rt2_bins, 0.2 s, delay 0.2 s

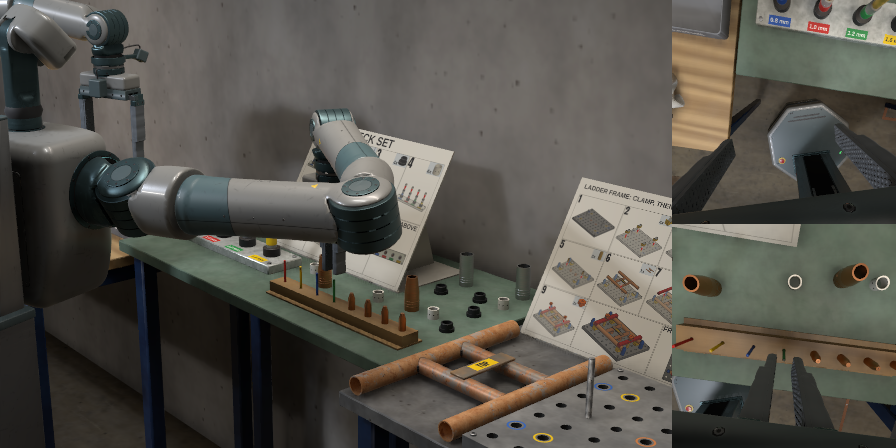R 371 -444 96, 0 0 -100, -30 -96 0, 20. L 385 118 241, 0 0 -100, 0 -100 0, 128. Base. Camera -1234 -1517 757, 80 53 -29, 55 -83 -1

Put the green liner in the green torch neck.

0 128 128 122 128 128 128 216 128 128 128 128 128 128 0 128 128 128
